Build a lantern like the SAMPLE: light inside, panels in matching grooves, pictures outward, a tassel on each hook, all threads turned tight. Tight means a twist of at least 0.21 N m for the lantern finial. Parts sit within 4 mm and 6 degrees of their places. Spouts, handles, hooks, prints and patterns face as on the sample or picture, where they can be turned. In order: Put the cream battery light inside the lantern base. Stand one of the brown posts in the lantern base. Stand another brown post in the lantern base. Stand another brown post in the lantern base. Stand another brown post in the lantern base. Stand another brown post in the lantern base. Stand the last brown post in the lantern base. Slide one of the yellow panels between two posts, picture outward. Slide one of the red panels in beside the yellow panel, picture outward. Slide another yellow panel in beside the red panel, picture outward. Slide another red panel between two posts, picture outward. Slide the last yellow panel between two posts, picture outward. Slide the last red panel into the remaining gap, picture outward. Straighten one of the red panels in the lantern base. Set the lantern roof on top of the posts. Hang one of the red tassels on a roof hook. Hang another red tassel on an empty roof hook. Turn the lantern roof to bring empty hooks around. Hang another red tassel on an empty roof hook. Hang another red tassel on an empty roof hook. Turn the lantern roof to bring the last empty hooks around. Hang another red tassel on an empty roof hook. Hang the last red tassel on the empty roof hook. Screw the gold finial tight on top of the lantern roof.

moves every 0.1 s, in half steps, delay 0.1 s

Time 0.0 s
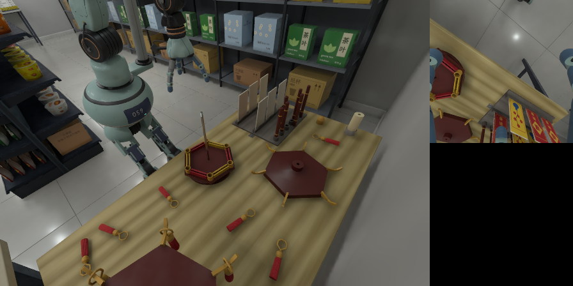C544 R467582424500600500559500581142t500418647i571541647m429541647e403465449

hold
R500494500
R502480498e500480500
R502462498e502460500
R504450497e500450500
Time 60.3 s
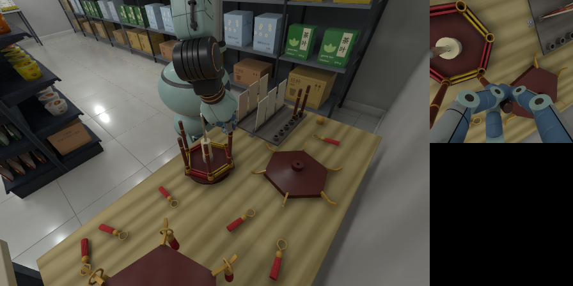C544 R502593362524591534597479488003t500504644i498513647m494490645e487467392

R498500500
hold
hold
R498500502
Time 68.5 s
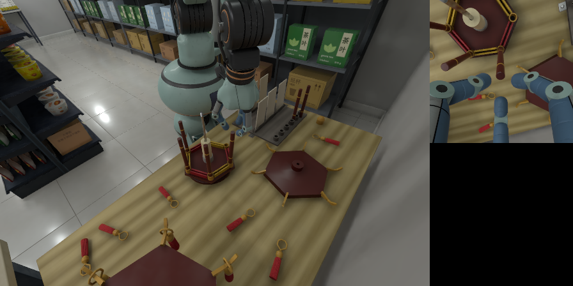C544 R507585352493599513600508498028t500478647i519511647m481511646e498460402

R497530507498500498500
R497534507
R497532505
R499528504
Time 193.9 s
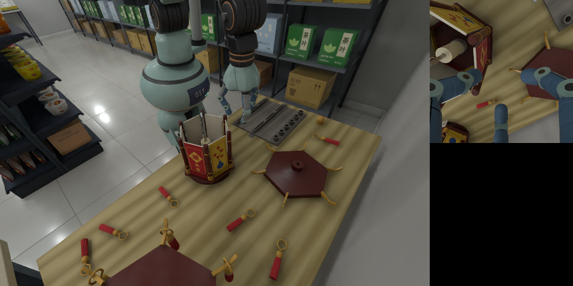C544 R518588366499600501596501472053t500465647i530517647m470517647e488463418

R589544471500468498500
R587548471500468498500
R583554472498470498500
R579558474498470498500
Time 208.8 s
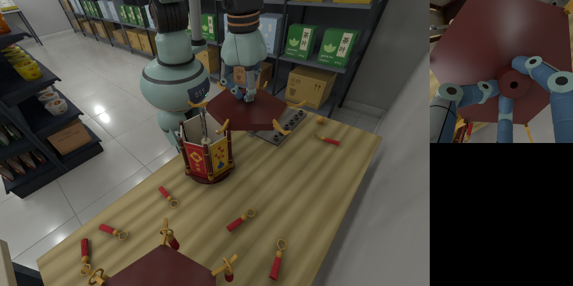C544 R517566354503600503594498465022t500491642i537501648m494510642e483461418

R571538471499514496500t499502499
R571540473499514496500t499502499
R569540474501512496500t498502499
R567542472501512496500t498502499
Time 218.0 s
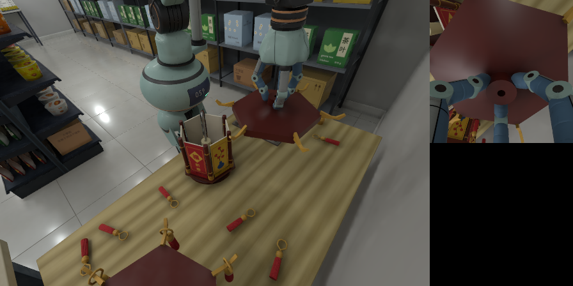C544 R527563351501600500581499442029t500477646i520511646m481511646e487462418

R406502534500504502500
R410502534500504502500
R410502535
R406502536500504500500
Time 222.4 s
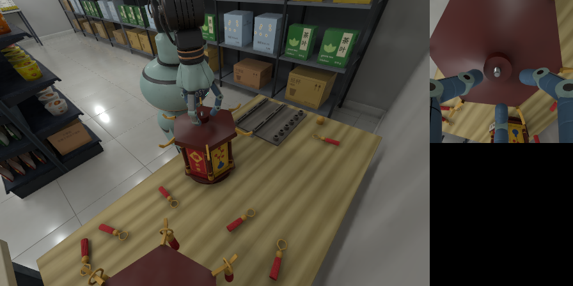C544 R484579357502600496569496428051t500467646i529517647m471517647e471457419

R483514385489548494500
R471524385489556494500
R459542403493562493500
R444564423499570492500
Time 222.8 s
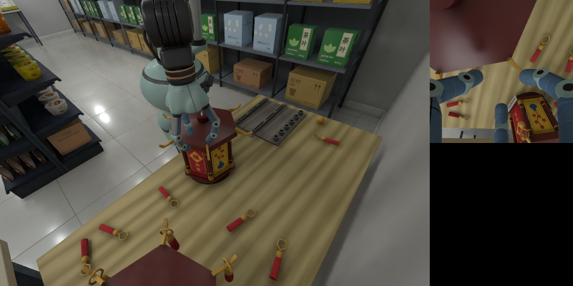C544 R480584333503599488536488407051t500467646i529517647m471517647e469467404

R432582451503574493500
R426592481507574493500
R428596503511574494500
R430596518516572496500
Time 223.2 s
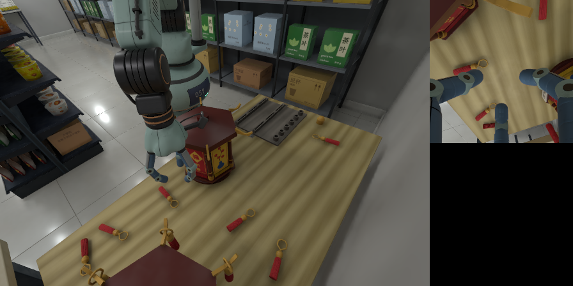C544 R465602324503600491481492402051t500467646i529517647m471517647e462480391

R434596530516568498500
R437590536514564498500
R450578532512552500500
R469560523508532501500
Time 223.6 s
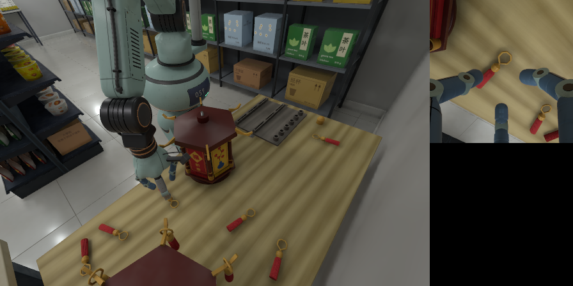C544 R452620330503600501440502420051t500467646i529517647m471517647e456490384

R486538512504516499500
hold
R500502500
hold
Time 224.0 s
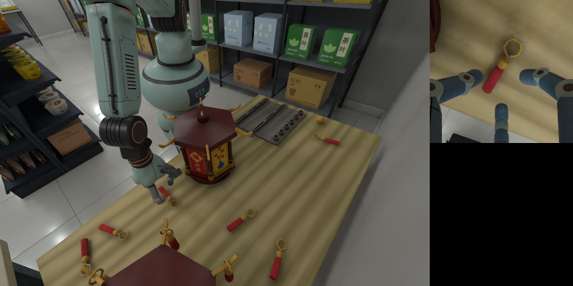C544 R448629333504600504428506431051t500467646i529517647m471517647e453496381

hold
R493514509500500502500t500504501i495497500m504497500
R488526516
R490532514t500504500m504497500
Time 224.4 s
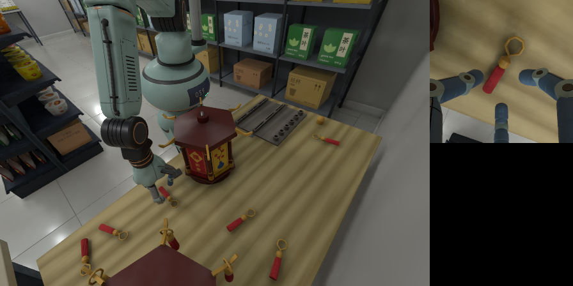C544 R447632335503600504428505431045t500469647i526515647m473515647e452497380

R493534509498498500500t500506500i496497500m504498500
R497532507t500503499i497498499m503499499
R501528504t500507498i492495497m508496497
R502516500t500502499i497498499m503498499
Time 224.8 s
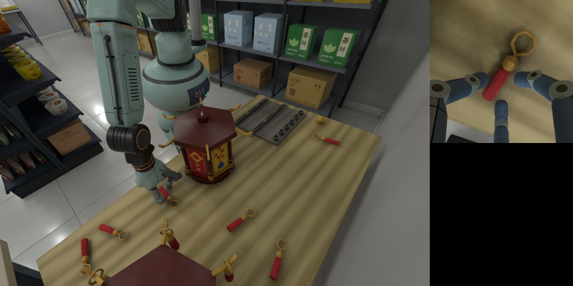C544 R446639336503600504428505430034t500474646i521512646m478513646e452501378

Rt500506498i492496497m508495497
R500500500t500500501i499500500m500500501
Rt500505499i494497498m505497498
Rt500497502i505503503m495503503
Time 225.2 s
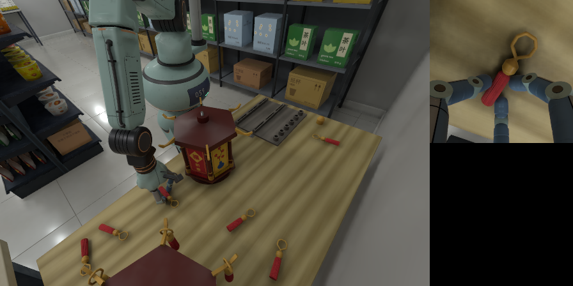C544 R446639336503600503428505430025t500478645i516510644m482510645e452502378

Rt500502501i500500502m501500502
Rt500497501
Ri497498501m503498501
Rt500498500i496498500m504497500
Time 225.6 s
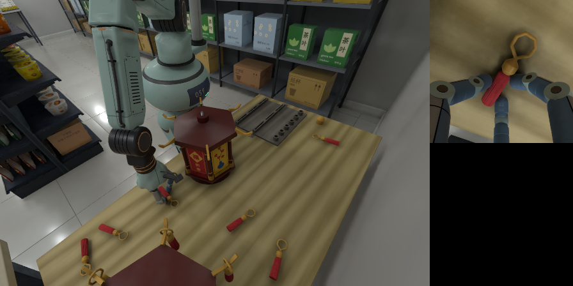C544 R446639336503600503428505430026t500477646i516510646m483510647e452502378

Ri496497500m504497500
Ri495497500m505497500
Ri496497500m505498500
Ri496497500m505498500
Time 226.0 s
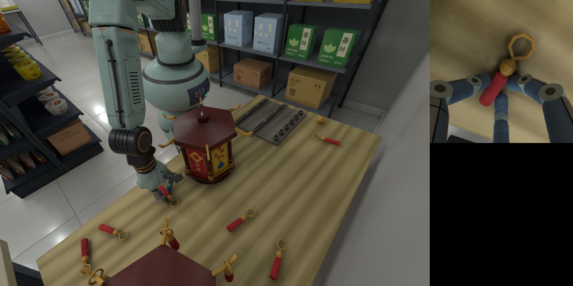C544 R446639336503600503428504430019t500476646i512507647m487507647e452502378

Ri495497500m505497500
Ri495497500m505497500
Ri495497500m505497500
Ri494496499m505497499
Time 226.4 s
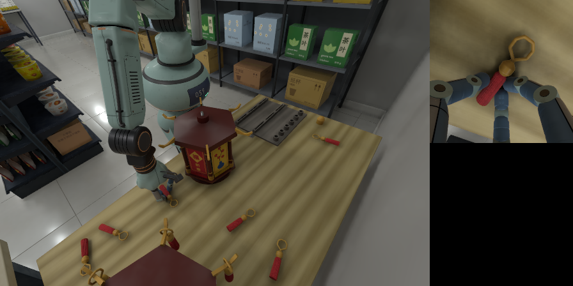C544 R446639336503600503428504430014t500475647i509505648m492505647e452502378

Rt500505498i494496496m505497496
Rt500509496i489494492m509495493
R500498500t500513495i486491489m513493490
R503476493i487492491m512493492
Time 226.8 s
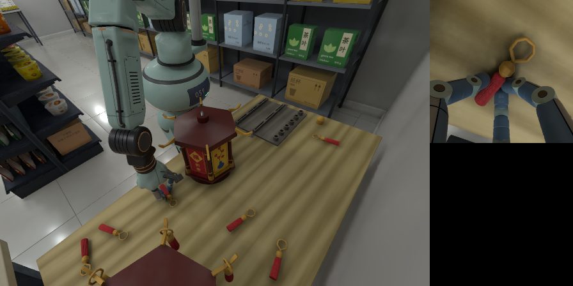C544 R446639336503600503428505430009t500476646i507504646m495503645e452502378

R508450485496496501500t500511496
R521432463488490500500
R534422444482486501500
R545420433478484499500
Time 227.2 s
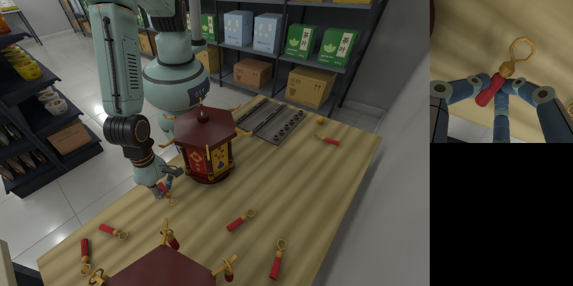C544 R450625328503600495433498426009t500477646i507504646m495503645e455492383

R553422432476482500500
R555420433474482500500
R557418437474484500500
R562416440473484498500
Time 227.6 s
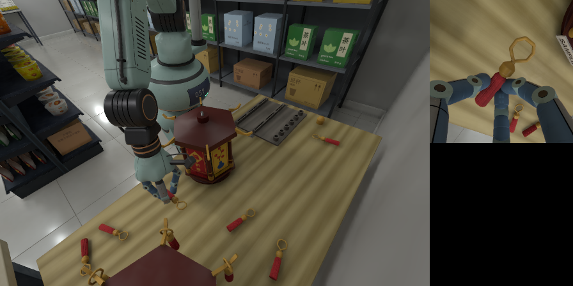C544 R462607313505597477443484419009t500477646i507504646m495503645e461484388

R569422447473486498500i488492493m512493492
R578428452473492494500
R587432457475496492500
R596444464476500487500
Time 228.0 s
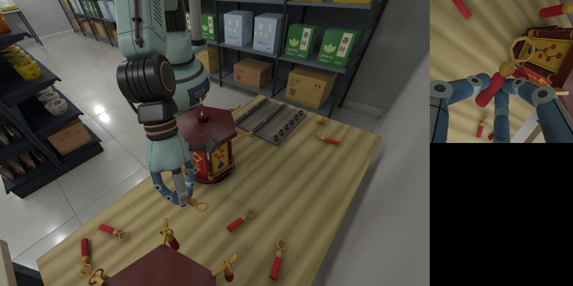C544 R479591302510591459448470420009t500477646i507504647m495503645e468477394

R605458470475506483500
R611480482479518479500
R614498493482526474500
R609510502486528472500
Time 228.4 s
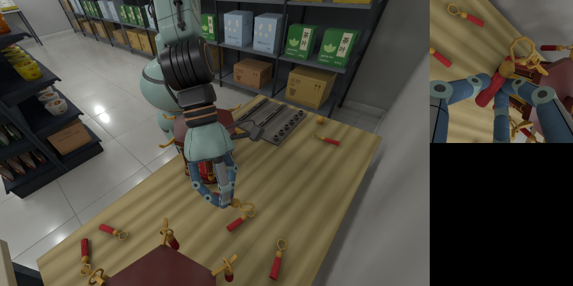C544 R504585297517581444434467432009t500477646i507504647m495503645e478477396

R600516509488530471500
R600522520490538471500
R604526533489546469500i489493493m513492491
R601534552489554469500
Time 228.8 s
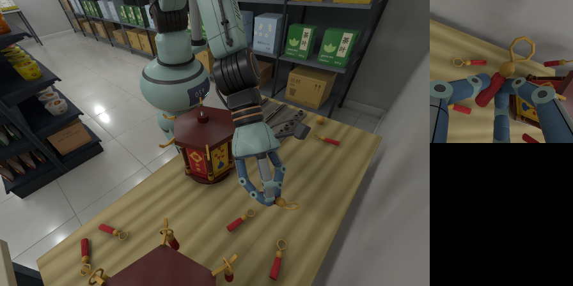C544 R526590301516571432412479457009t500477646i507504647m495503645e491482398

R587540572488560471500
R566542589488562475500
R541542603489560481500
R523538612488558488500
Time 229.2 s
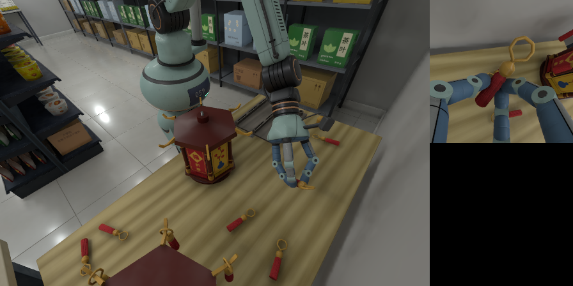C544 R540598320496564423400496501009t500477646i507504647m495503645e509488407

R509532616489554494500
R497528616488548500500
R487520615488544504500i487492491
R479514616489542506500
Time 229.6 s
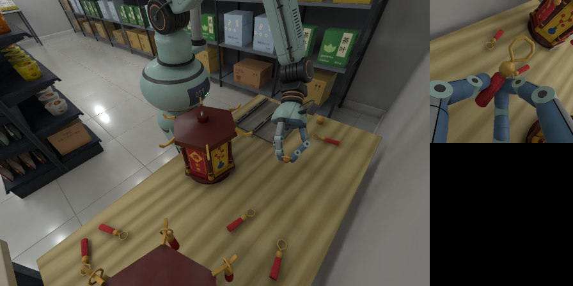C544 R539604345469557424407500538009t500477646i507504647m495503645e523493418

R474508615487540508500
R470502614486536512500
R468496612486534514500
R466490612484532514500
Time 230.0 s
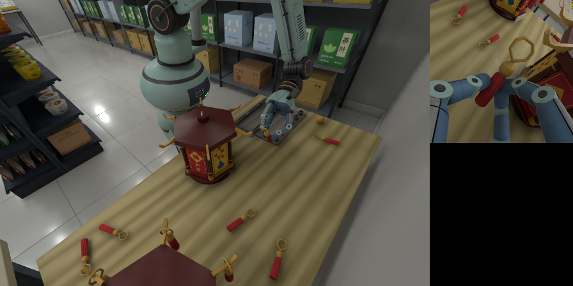C544 R532604371445546430421500561009t500477646i507504646m495503645e532497430

R466486610484528514500
R470482599484524516500
R474482585486522516500
R476490558490516512500
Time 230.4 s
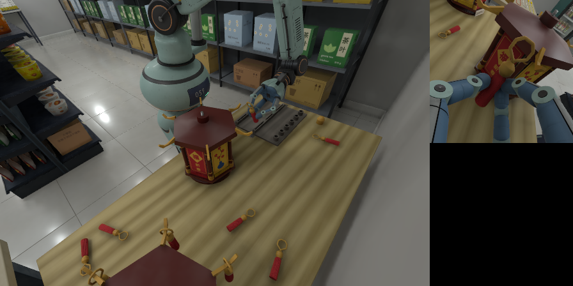C544 R525600394429531437433500575009t500477646i507504646m495503645e538501441

R477504524495510507500
R480510503
hold
hold
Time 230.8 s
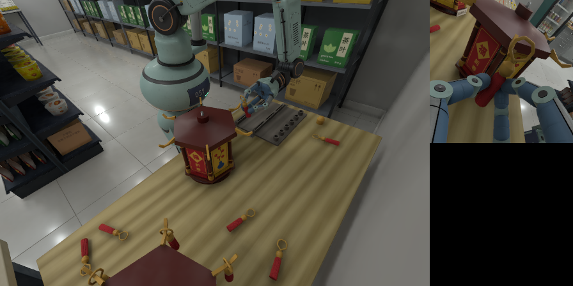C544 R521601397425527439437500577009t500477646i507504646m495503645e539502441

hold
R498506500499492508500
R494510499500482514500
R490514498500482514500
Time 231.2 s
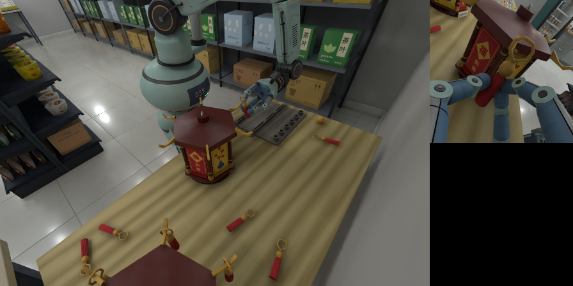C544 R521602396428523434432497573009t500477646i507504646m495503645e540505442

R487516494499486510500
R486516490
R484516488m514492490
R484516488
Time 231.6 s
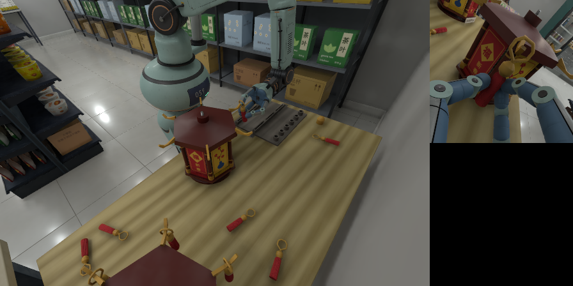C544 R518606395431520430428494569009t500477646i507504646m495503645e541509442

R486514490
R491512491
R493510493
R495506497
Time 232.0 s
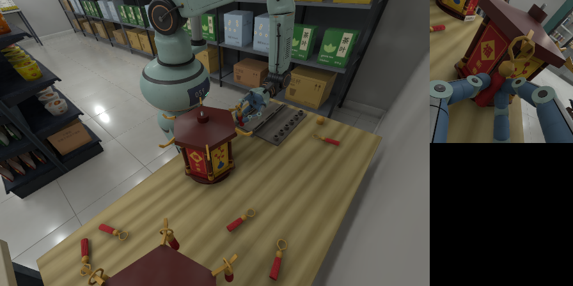C544 R515608392431520430428494569009t500476646i507504646m495503645e541511440

hold
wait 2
R498498500
R494496501
R496498501
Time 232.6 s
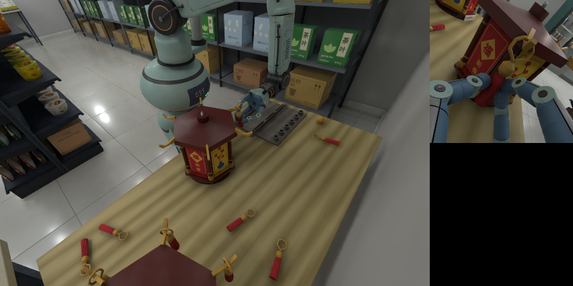C544 R515608392431520430428494569009t500476646i507504646m495503645e541510439

R500502500
hold
hold
hold
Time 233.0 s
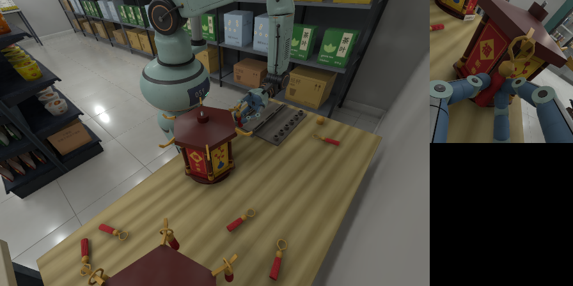C544 R515608393431520430428494569009t500476646i507504646m495503645e541511439

Rt500505498i493496496m507495495
Rt500499500i499500500m501500500
Rt500498500i502501500m498501500
Rt500496500i504502500m496502500
Rt500493500i511506500m488507500
Rt500492500i513507500m486508501
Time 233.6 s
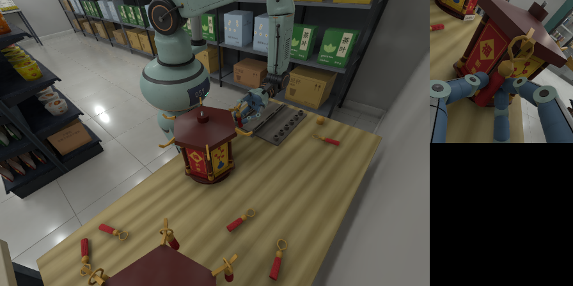C544 R515608393431520430428494569015t500473646i509506646m493504645e541511439

Rt500498500
Rt500504500m493504501
R509498509t500508500
R525494521502500500500
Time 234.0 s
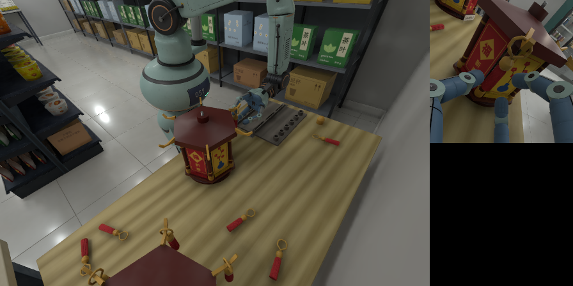C544 R515608393431520430428494569036t500470646i521512647m480512646e541511440

R535488515503498495500
R535484491507496491500m499500500
R532480457510494484500
R529476423513490476500
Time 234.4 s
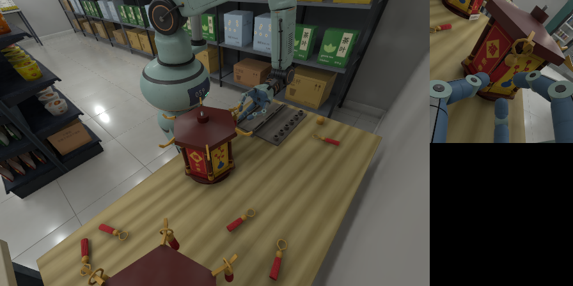C544 R522606393434526429426495567034t500475646i521512647m479512646e539504440

R526466403514486472500
R523456396514482472500
R519448394512480474500
R515444395511478476500
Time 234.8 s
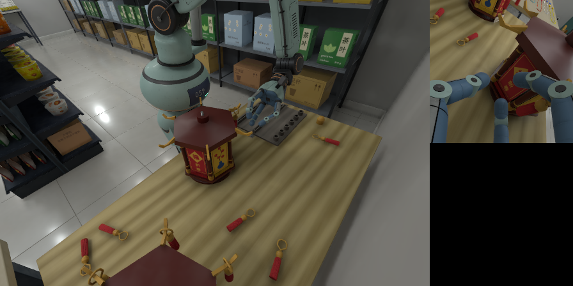C544 R528598372449545427419504559034t500475646i521512647m478512646e527488430

R507442398509476478500
R497438395507474481500
R485440397508472485500
R473444399506470489500
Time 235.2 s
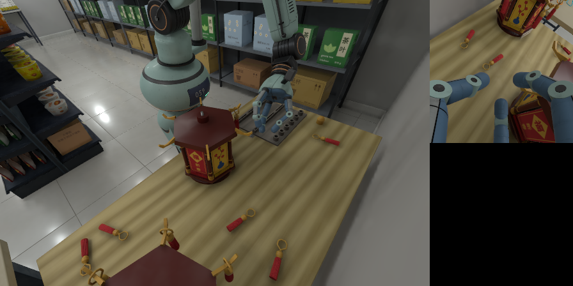C544 R529585349470556423411513544034t500475646i521512647m478512646e510474423

R459448401507466495500
R443454403508464501500
R427462414511464504500
R411468428511462508500
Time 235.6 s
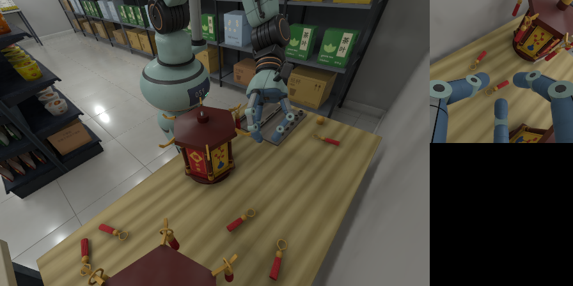C544 R520575327490562422403512522034t500475646i522512647m478512646e492465417

R399472444514462514500
R389476462515466518500
R386480480515470518500
R384484495517472518500
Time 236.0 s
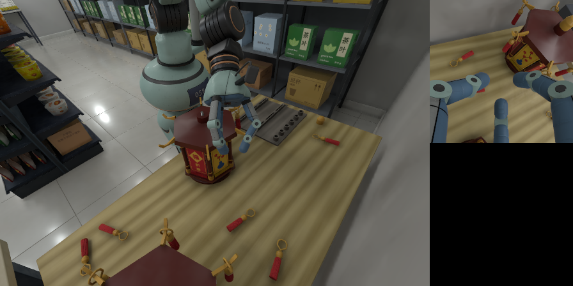C544 R497569317503570428400500496034t500475646i522512647m478512646e476459416

R386488507519474519500
R391492518517478520500
R397498527519482517500
R395512540523484519500
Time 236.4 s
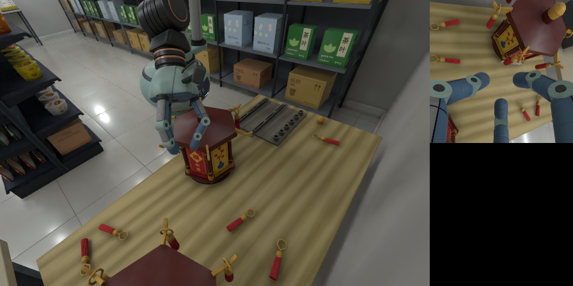C544 R473567319505579439404488476034t500475646i522512647m478512646e464455419

R400530549527486518500
R411552556528488514500
R424568562532490509500
R439574566533492507500
